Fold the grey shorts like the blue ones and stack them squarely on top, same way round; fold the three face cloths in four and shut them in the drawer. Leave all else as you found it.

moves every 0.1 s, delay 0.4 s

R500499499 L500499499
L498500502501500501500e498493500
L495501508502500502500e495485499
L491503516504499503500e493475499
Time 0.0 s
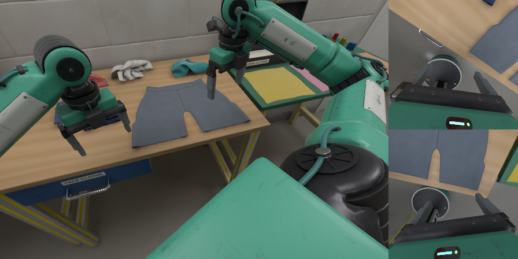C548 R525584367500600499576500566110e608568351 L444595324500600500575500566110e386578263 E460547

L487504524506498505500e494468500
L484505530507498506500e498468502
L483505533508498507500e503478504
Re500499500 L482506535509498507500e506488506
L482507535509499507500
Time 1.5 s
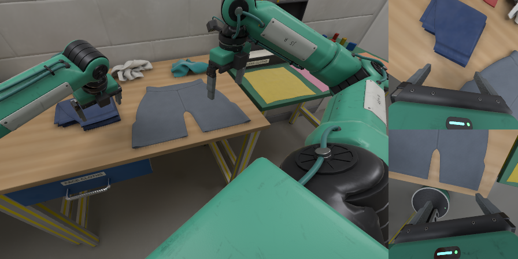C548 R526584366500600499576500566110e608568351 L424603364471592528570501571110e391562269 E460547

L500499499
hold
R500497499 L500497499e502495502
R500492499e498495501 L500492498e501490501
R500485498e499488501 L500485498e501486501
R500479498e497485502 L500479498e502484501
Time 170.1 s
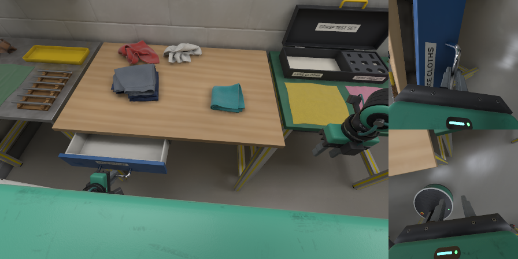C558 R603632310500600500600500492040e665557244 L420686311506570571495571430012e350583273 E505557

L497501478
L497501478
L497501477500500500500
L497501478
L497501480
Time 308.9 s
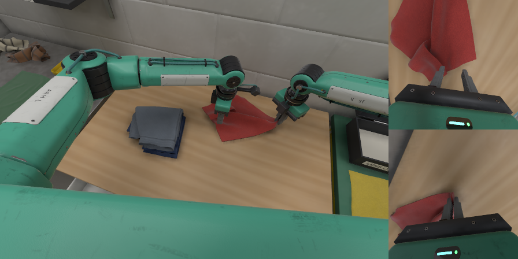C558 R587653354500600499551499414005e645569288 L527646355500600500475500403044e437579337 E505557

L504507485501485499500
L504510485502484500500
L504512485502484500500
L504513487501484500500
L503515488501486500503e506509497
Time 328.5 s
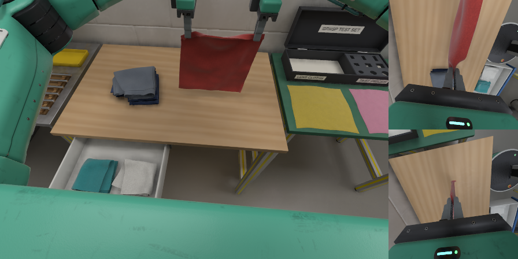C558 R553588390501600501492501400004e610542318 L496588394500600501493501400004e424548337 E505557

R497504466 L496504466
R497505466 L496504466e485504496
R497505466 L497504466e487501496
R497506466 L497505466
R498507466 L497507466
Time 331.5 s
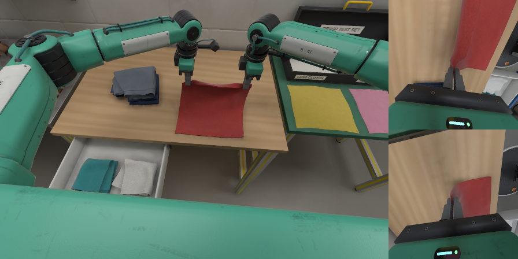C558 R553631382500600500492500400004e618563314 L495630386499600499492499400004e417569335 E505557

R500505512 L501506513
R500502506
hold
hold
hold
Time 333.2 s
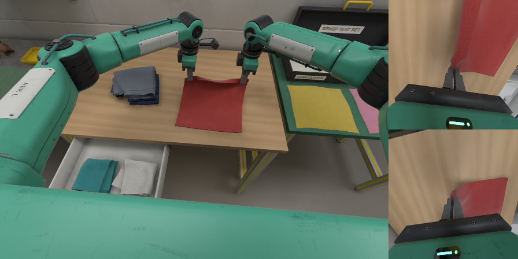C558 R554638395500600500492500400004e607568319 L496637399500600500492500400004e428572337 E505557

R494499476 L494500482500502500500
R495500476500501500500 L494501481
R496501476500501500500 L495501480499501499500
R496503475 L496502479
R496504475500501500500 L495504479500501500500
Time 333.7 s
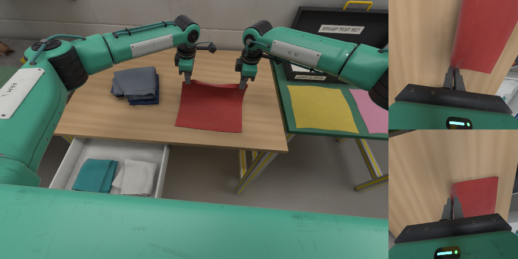C558 R551638386500600500489500401004e611567317 L494637393500600500489500401004e422572336 E505557

R496505476 L496506478500502500500
R497506477499502500500 L496506479
R497507477 L497507480
R497509478 L496509481e492502497
R497511479500500500500 L497511480
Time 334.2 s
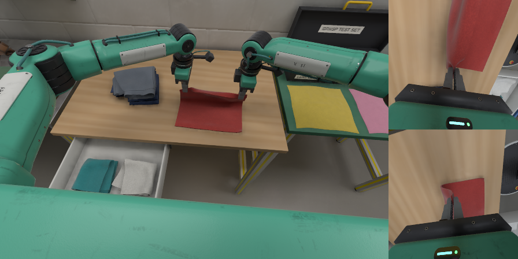C558 R549640374500600501488501401004e618567314 L492639383501600500488500401004e414573334 E505557

R497512479 L497512481
R498514480 L497514482
R498515482 L497515483
R499515485 L498516485
R499515487 L498515487
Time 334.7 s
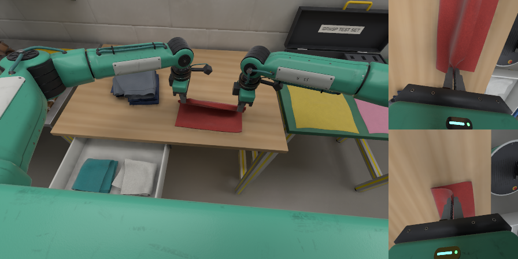C558 R548645363500600500487500401004e622569311 L490644373501600500487500401004e408575332 E505557

R499513490 L498512490
R499508493 L498508493
R499504496 L499504496
R500501498
hold
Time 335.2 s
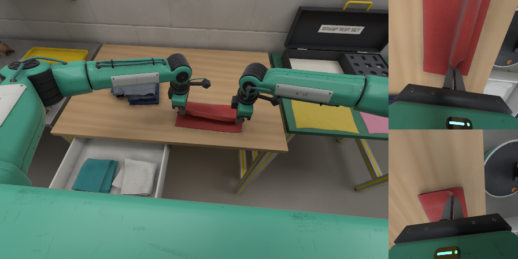C558 R547654355500600500487500401004e624574309 L489652365501600500487500401004e405580329 E505557

hold
R500500498498500500500 L500501499498500501500
R500502498495500501500 L500502499495500502500
R499504498491500502500 L499504499491501503500
R499505498489500502515 L499505498489500503515
R499503495491500501500 L499503494491500502500
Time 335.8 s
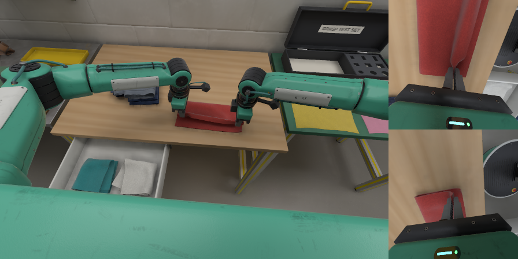C558 R547655354500600500487500401004e624575308 L489654364501600500487500401004e405581329 E505557

R499500491495500501528 L499500491495500501527
R498497488 L498498488
R499497487499500500510 L498498488499500500511
R499498490 L498498490
R499499493 L499498493
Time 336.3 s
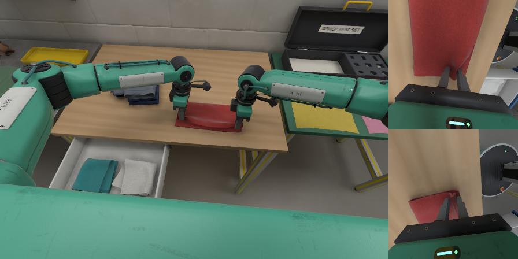C558 R547658352498599485487485402019e621577309 L489657363497599485487485402019e409583330 E505557

hold
R500499498
hold
hold
R499496498502500500500 L499497497502500500500
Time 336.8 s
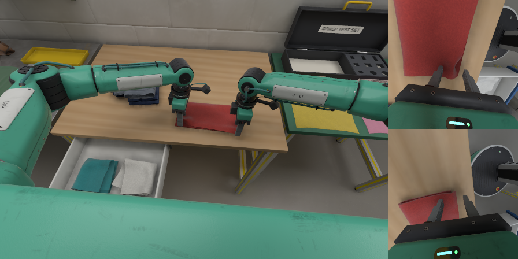C558 R546657348497599483487483402050e623577309 L488656359497598483487483402050e407583329 E505557

R499493496504500499500 L499493495503500500500
R499488496505500499500 L499489495505500499500e494492500
R499485497506500499500 L500485497506500498500
R500482499506501499500 L500483499507500498500
R500482500506501499500e502488501 L500482501506500499500
R500482503505500499500 L501481503505500499500
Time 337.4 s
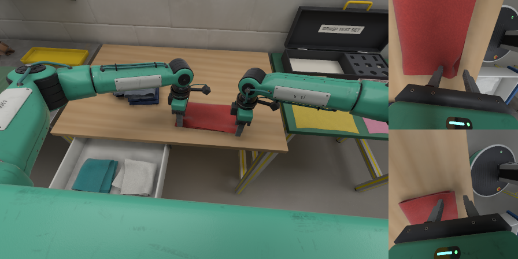C558 R546656347498599486487485402050e624576308 L488655357497599485487485402050e406583329 E505557

R501483505505500499500 L501482505505500499500
R501486505504500499500 L500487505504500499500
R501490504 L500490504
R500495501501500500500 L500494502501500500500
hold
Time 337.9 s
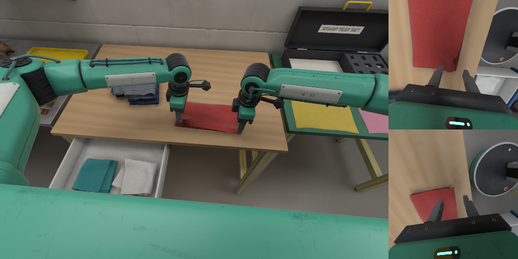C558 R546647347499600496486496401050e626571308 L488646358499600496487496401050e402578329 E505557

R500499499
hold
hold
R502497499500499500500 L500499499500497500500
R506494498500498500500 L500499500500494500500
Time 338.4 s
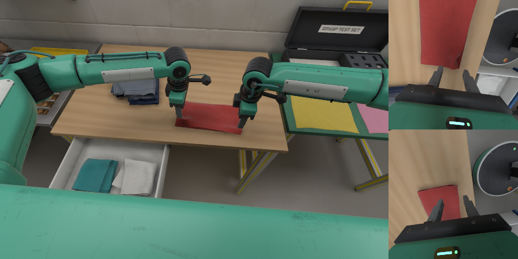C558 R546643349500600500486500401050e627568307 L488642360500600500487500401050e402576329 E505557

R511491498500497500500 L500499501500490500500
R514489498500496500500 L500499502500487500500
R517488497500495500500 L500499502501485500500
R520488496500495500500 L500499503501484500504
R521490496500495500500 L500499503500483500500e503500501
R522491497500495499500 L500499503500483499500
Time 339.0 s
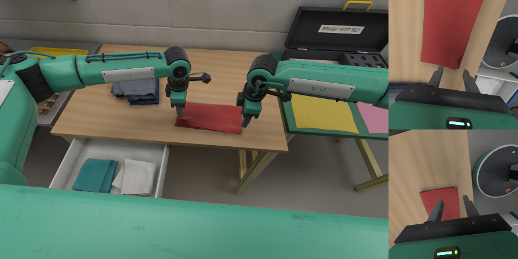C558 R549640349500600500490500401050e629567306 L488642360500600500498500400050e402576329 E505557

R523492497500495499500 L500499503500483499497
R524493496500495500500 L500499503500483500500
R526495495500494500500 L501499503499483500500
R528496495500493500500 L501500503499484499500
R530496495500493500500 L500501503499484499500
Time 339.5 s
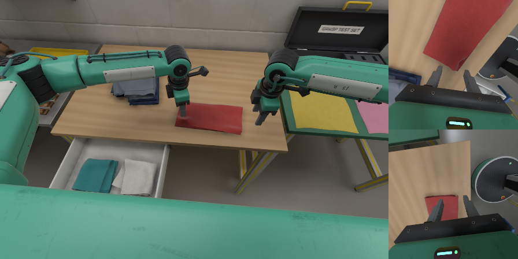C558 R560636348500600500499500400050e637564299 L488642363500600500528500404053e402577329 E505557

R531496495500493500500 L500501504499483499500
R531496494500493499500 L501501504499483499500
R532497494500494499500e514494479 L501502504499483499500e501502500
R533497494500494500500 L500503503500484499500e501502500
R532497494500493500500 L500502503500484499500
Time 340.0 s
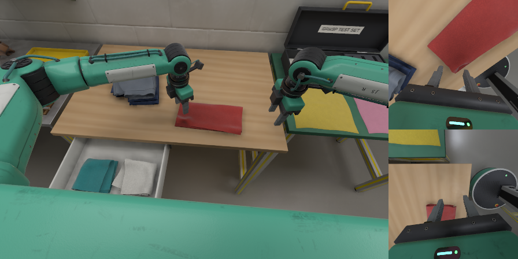C558 R575633346500600500511500401050e646562289 L489643365501600499556498417051e403579329 E505557

R531498494500493500500 L500503503499483499500
R531499494500493500500 L500504503499483498500
R530499494500494500500 L500505502499484498500
R530499494500494499500 L500506502499483498500
R529499494501493499500 L500508502500483498500
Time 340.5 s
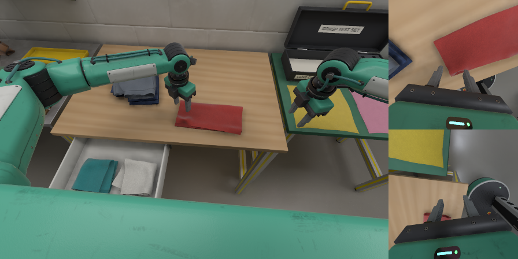C558 R593632343500600500524500403050e654560276 L489644367503600498579496438051e404580329 E505557

R529499494501493500500 L500511502500484498500
R527499493500494500500 L500511502499485498500e500506498
R524499494500494499500 L500511501499486498500
R519499496500495499500 L500508501500489498500
R513498497500497500500 L499506500500492499500
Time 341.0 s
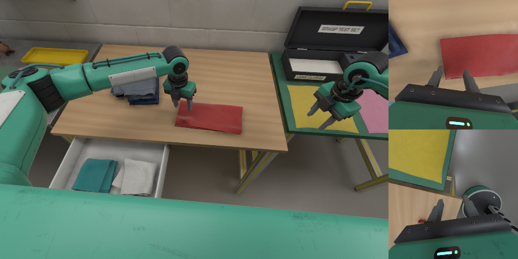C558 R609632340500600501536501407050e659559264 L490648369507600498594493466051e403584328 E505557

R506498498
hold
R499499499
hold
hold
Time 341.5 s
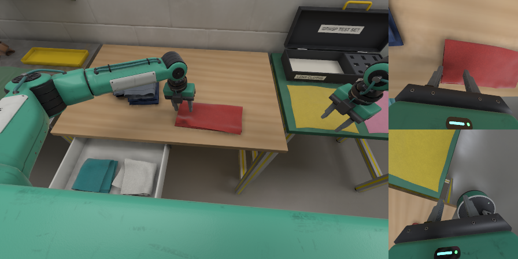C558 R620632338500600500543500410050e661559257 L490653370510599499598490486051e403587327 E505557

hold
L499500499
R498498499
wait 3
R499499499 L498500499
L498502500
L497505500500499499500
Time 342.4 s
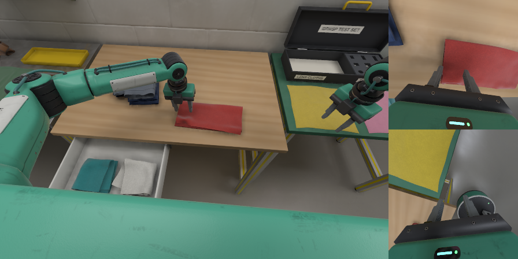C558 R620632338500600500543500410050e662559256 L490653370510600499598490486051e403588327 E505557

L497507501
L497507501
L498507501
L498505500
L498504500
hold
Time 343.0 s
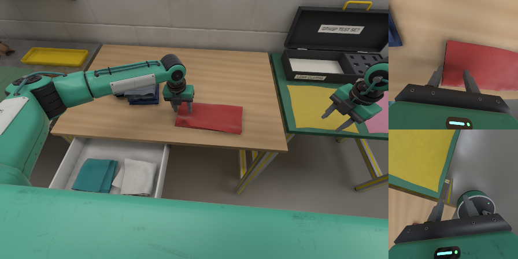C558 R620632338500600500543500410050e662559256 L489656370511599499599489487051e403589326 E505557

hold
hold
hold
L499501499
L499502499
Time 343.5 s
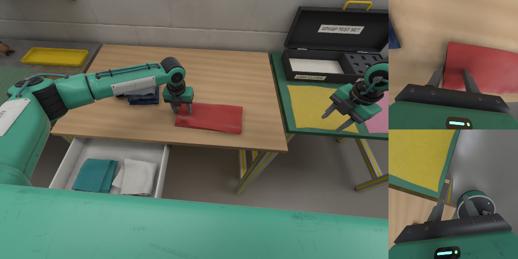C558 R620632338500600500543500410050e662559256 L488658371511599499599489487051e403590326 E505557

L499502499
L500502499
L500502499
L499502499
L499501499
L500501499500500500492
L501501499
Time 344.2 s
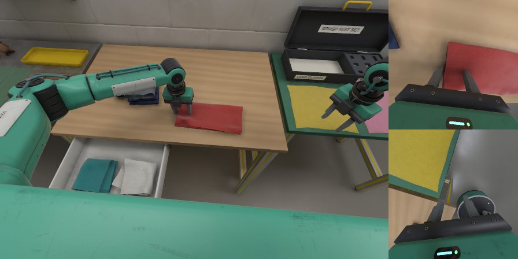C558 R620632338500600500543500410050e662559256 L488659371511599499599489487051e403591326 E505557

L502501499500500500490
L502501499
L502502499501500500496
L502502498
L502501498500500500492
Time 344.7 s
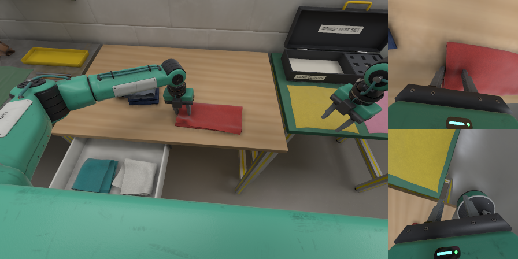C558 R620632338500600500543500410050e662559256 L489660371511599498598489487043e404591326 E505557

L503502498
L502502499500500501494
L502501498
L502502498500500500491
L502502498
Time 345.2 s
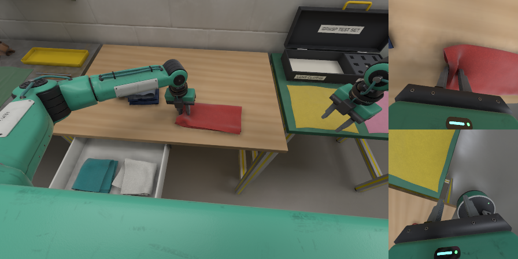C558 R620632338500600500543500410050e662559257 L491660371511599499598489486024e405591326 E505557

L502502498500500500493
L503502498
L503502498500500500494
L503502498500500500494
L502502498500500500494
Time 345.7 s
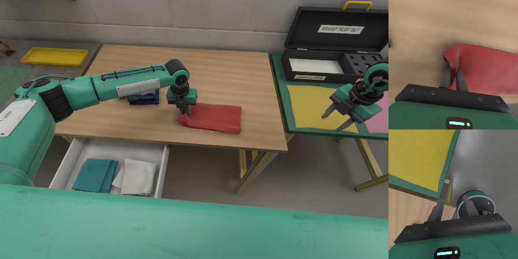C558 R620632338500600500543500410050e662559257 L492660371511599499598489486014e406592326 E505557

hold
hold
L500502499
hold
hold
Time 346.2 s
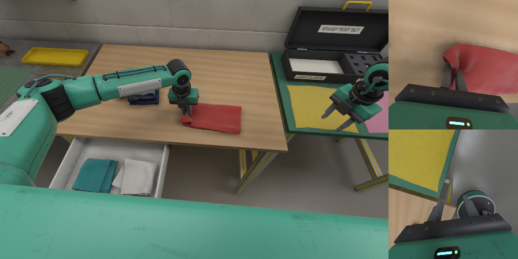C558 R620632338500600500543500410050e662559257 L494659370511599499598489486011e407592327 E505557

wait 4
L500498498500500501500
L501493498500500502500
L503488498500500503500
L505484498500500504500
L508480498500500505500
L510479497501501505500
L512481497501500505500
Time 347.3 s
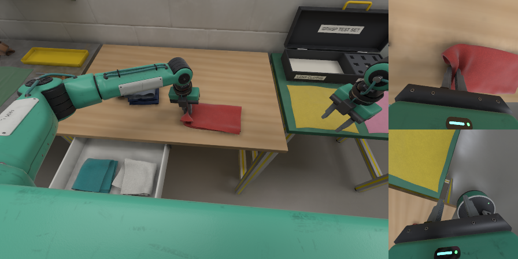C558 R620632338500600500543500410050e662559256 L494657370509600499599491486009e408591327 E505557

L515482497501500505500
L517484497501500506500
L518485496501500506500
L518487496501500506500
L518488496501500506500e528489507
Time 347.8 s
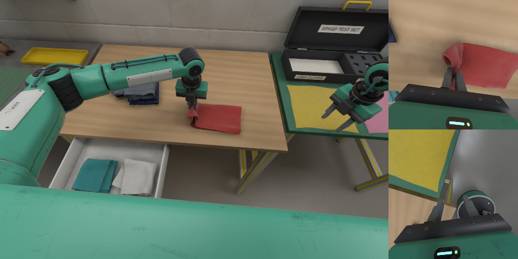C558 R620632338500600500543500410050e662559256 L500648369501600500599499486009e414586331 E505557

L519490496501500506500
L520491496501500507500
L520493496501500507500
L520495496502500507500
L519500496502500506500
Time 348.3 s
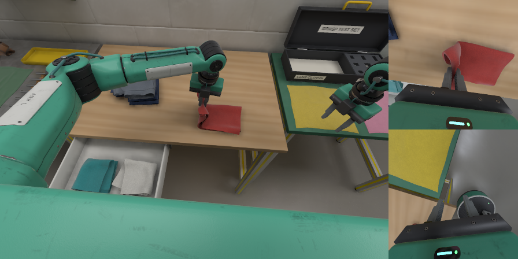C558 R620632338500600500543500410050e661559256 L510641368490599501599510486009e427581335 E505557

L519503496501500506500
L519507495501500506500
L519509495501500507500
L519511496502500506500
L518511496502500506500
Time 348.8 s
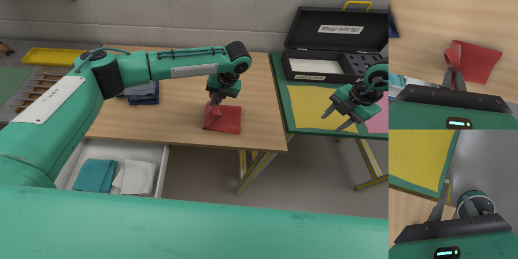C558 R620632338500600500543500410050e661559256 L521640366478597503597522486009e443579337 E505557

L517512496501500506500
L516512496501500506500e534502490
L516513497501500505500e534502489
L516512497501501505500
L515512496501501505500
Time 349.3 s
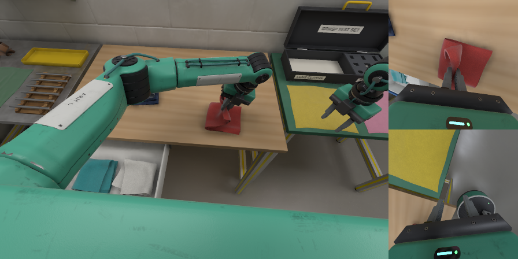C558 R620632338500600500543500410050e661559256 L531646365466594504593534487008e460580334 E505557

L513511497502500504500
L510509497502500503500
L506506497501500503500
L503502498
L500500499
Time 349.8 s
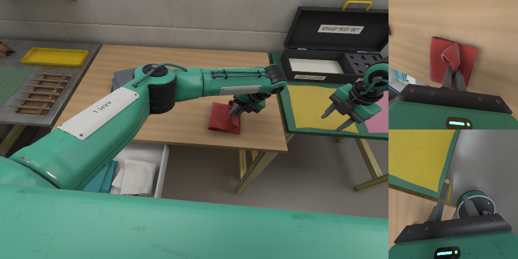C558 R620632338500600500543500410050e661559256 L540653363457590506589543487008e477582329 E505557

hold
hold
hold
L500496499499500497514
L503493499499500495522
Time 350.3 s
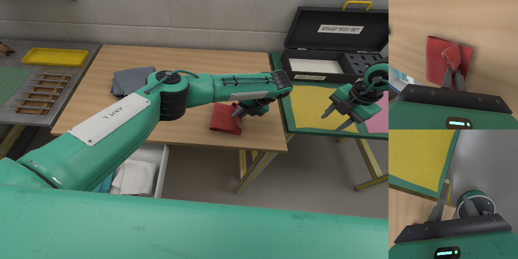C558 R620632338500600500543500410050e661559257 L543655363454589506588546488008e484584325 E505557

L506493499499500492500
L511496497499500490500
L516498496498500489500
L520500496498500488500
L521500496498500488500
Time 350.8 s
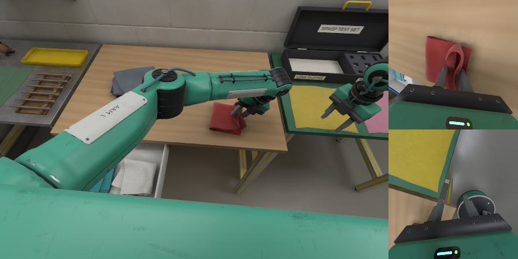C558 R620632338500600500543500410050e661559256 L544654363459591506590542487030e483583326 E505557

L520498496498500489505
L518494496498500489500e499499500
L514489496499500489508
L507485498499500491500
L501484499499500493505
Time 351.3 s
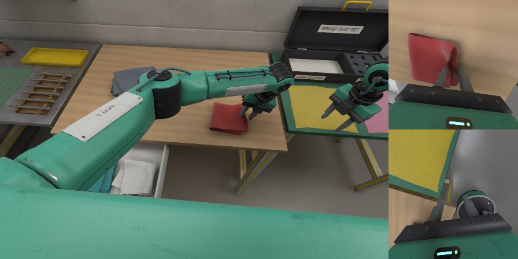C558 R620632338500600500543500410050e661559256 L554653362478598503597522486030e480584326 E505557

L496485500499500495500
L492485500499500496504
L488486501500500496500
L486487501500500497500
L487490501499500498500
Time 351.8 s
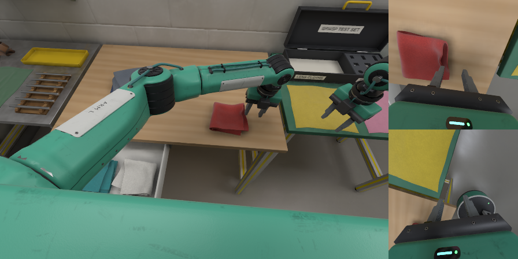C558 R620632338500600500543500410050e661559256 L559647361494600501599506486045e476583329 E505557

L489493500499500498500
L493496500
L497498499500500500504
hold
hold
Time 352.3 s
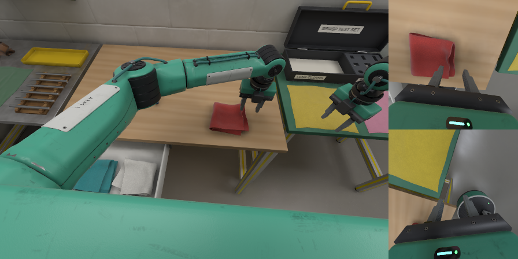C558 R620632338500600500543500410050e661559256 L554641362500600500599500486049e466582332 E505557

hold
hold
L494500500500500499500
L489500501
L482500501500500498500e481500504
L477500502500500497505
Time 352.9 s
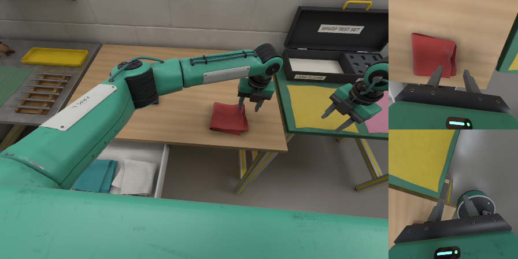C558 R620632338500600500543500410050e661559256 L553641362500600500599500486053e464582333 E505557

L473501503500500497500
L472503503499500497500
L472504503499500497500
L473505503500500497500
L472508503500500496500
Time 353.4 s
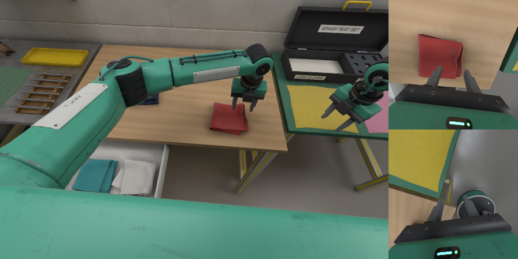C558 R620632338500600500543500410050e661559256 L546641363503600500599497486058e456583334 E505557

L471510502499500495503
L476513502499500496500
L483516501499500496495e482508496
L490519501
L494520500500500498500
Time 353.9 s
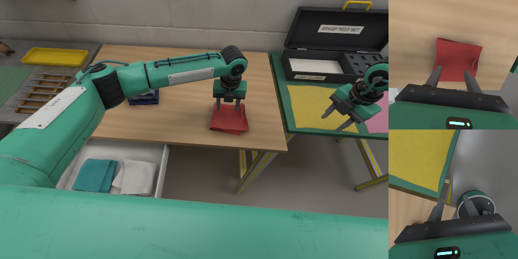C558 R620632338500600500543500410050e661559256 L532644365509600499599491486058e439587334 E505557

L498518499
L498514499
L499507499
L499502499
hold
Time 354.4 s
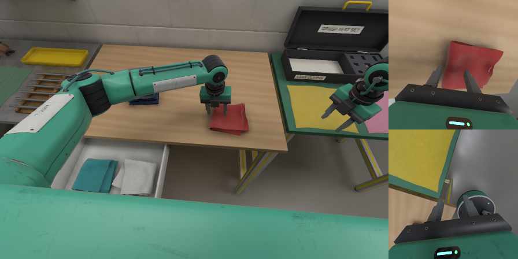C558 R620632338500600500543500410050e661559256 L524654366515599498598485486056e430592332 E505557

hold
L499500499
L499501499
hold
L500501499
hold
L500501499
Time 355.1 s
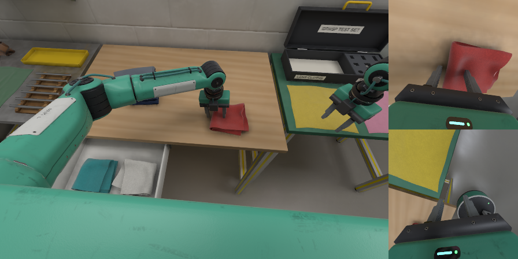C558 R620632338500600500543500410050e661559256 L524658366515599498598484486056e430594331 E505557

hold
L499501499
L500501499500500500493
hold
L501500499500500500493
L501500499
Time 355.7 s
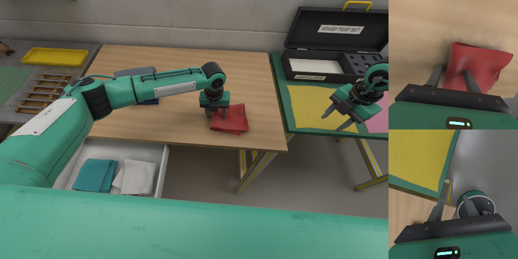C558 R620632338500600500543500410050e661559256 L524659366515599498598484486055e430595331 E505557

L501500499500500500490
L502501499500500500490
L501501499500499500494
L501501499
L501502499500500500490
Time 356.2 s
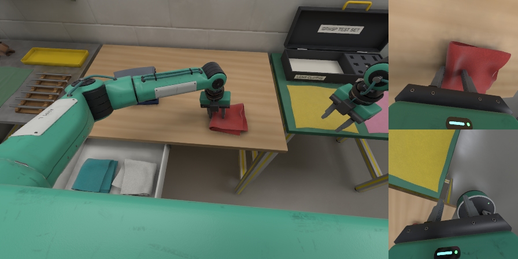C558 R620632338500600500543500410050e661559256 L525659366516599498598484486042e431595331 E505557

L501502499500500501490
L500502499500500501490
L501501499500500500490
L501502499500500500491
L501502499
